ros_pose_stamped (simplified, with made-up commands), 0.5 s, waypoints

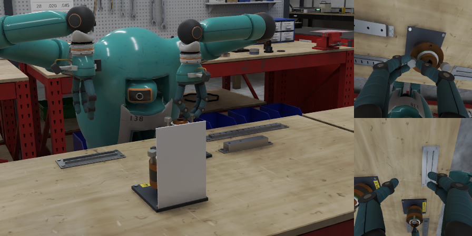R 437 -302 1026, 1 -1 -100, -100 0 -1, 61, tips 0 -40 146, 12 38 147, -12 38 147. L 444 8 981, 0 0 -100, 10 -99 0, 9, tips 0 14 145, 12 -12 146, -12 -13 146. Base. Camera 1627 -632 1320, -86 43 -26, 45 89 -2
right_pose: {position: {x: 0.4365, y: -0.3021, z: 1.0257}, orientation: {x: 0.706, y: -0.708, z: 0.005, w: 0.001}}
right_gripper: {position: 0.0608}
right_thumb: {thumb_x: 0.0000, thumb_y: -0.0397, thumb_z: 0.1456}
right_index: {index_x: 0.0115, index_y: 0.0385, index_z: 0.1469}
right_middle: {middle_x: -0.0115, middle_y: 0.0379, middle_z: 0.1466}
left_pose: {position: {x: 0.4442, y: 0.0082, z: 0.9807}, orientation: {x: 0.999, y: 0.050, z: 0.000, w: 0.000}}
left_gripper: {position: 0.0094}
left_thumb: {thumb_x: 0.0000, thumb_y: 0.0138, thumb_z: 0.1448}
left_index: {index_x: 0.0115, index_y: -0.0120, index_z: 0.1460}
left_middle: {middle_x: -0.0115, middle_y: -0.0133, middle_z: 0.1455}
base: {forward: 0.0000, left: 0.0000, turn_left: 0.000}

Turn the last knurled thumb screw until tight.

right_pose: {position: {x: 0.4366, y: -0.3019, z: 1.0259}, orientation: {x: 0.706, y: -0.708, z: 0.005, w: 0.001}}
right_gripper: {position: 0.0615}
right_thumb: {thumb_x: 0.0000, thumb_y: -0.0402, thumb_z: 0.1456}
right_index: {index_x: 0.0115, index_y: 0.0388, index_z: 0.1469}
right_middle: {middle_x: -0.0115, middle_y: 0.0391, middle_z: 0.1466}
left_pose: {position: {x: 0.4443, y: 0.0083, z: 0.9807}, orientation: {x: 0.998, y: 0.064, z: 0.000, w: 0.000}}
left_gripper: {position: 0.0124}
left_thumb: {thumb_x: 0.0000, thumb_y: 0.0160, thumb_z: 0.1449}
left_index: {index_x: 0.0115, index_y: -0.0141, index_z: 0.1461}
left_middle: {middle_x: -0.0115, middle_y: -0.0156, middle_z: 0.1456}
